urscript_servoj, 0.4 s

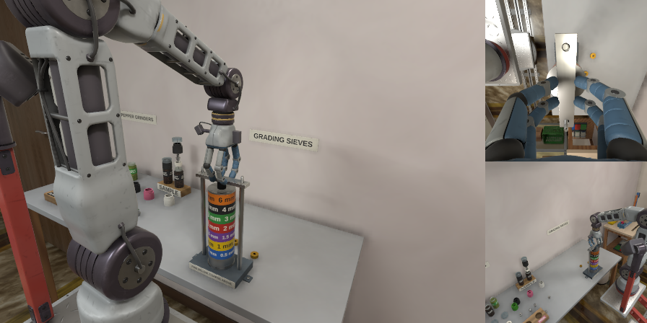R joints 3 -8 123 0 66 -4, 606 -17 311, -1 0 -100, 100 2 -1, 23, tips 19 -18 146, 18 20 146, -18 20 146, -18 -19 146. Torso joints 430. Base. Camera 6 -414 599, 83 46 -32, 49 -87 3
servoj([0.0527, -0.1474, 2.1528, 0.0009, 1.1447, -0.0729])
rq_move(209)
set_thumb([0.019, -0.018, 0.146])
set_index([0.018, 0.020, 0.146])
set_middle([-0.018, 0.020, 0.146])
set_ring([-0.018, -0.019, 0.146])
set_torso([0.430])
set_base([0.000, 0.000, 0.0000])

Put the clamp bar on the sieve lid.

servoj([0.0528, -0.1459, 2.1584, 0.0012, 1.1367, -0.0734])
rq_move(239)
set_thumb([0.019, -0.009, 0.142])
set_index([0.017, 0.004, 0.140])
set_middle([-0.019, 0.005, 0.141])
set_ring([-0.019, -0.005, 0.141])
